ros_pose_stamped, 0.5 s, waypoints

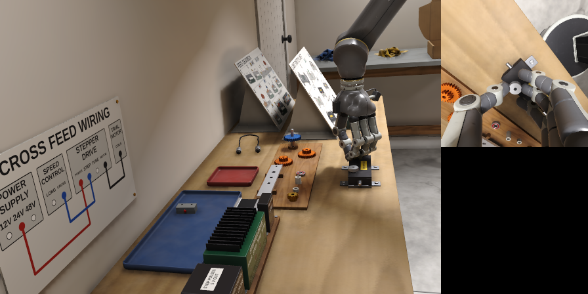R 507 -161 58, 0 0 -100, -92 38 0, 20, tips 0 -21 176, 30 15 176, 0 22 178, -30 15 176. Base. Camera -36 990 520, 64 -70 -32, -76 -64 -11
pose: {position: {x: 0.5069, y: -0.1614, z: 0.0578}, orientation: {x: -0.556, y: 0.831, z: 0.001, w: 0.001}}
gripper: {position: 0.0201}
thumb: {thumb_x: 0.0000, thumb_y: -0.0210, thumb_z: 0.1756}
index: {index_x: 0.0303, index_y: 0.0153, index_z: 0.1762}
middle: {middle_x: 0.0000, middle_y: 0.0224, middle_z: 0.1784}
ring: {ring_x: -0.0303, ring_y: 0.0150, ring_z: 0.1762}
base: {forward: 0.0000, left: 0.0000, turn_left: 0.000}

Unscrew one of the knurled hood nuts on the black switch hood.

pose: {position: {x: 0.5058, y: -0.1617, z: 0.0577}, orientation: {x: -0.679, y: 0.734, z: 0.001, w: 0.001}}
gripper: {position: 0.0054}
thumb: {thumb_x: 0.0000, thumb_y: -0.0114, thumb_z: 0.1716}
index: {index_x: 0.0303, index_y: 0.0149, index_z: 0.1760}
middle: {middle_x: 0.0000, middle_y: 0.0122, middle_z: 0.1753}
ring: {ring_x: -0.0303, ring_y: 0.0147, ring_z: 0.1760}
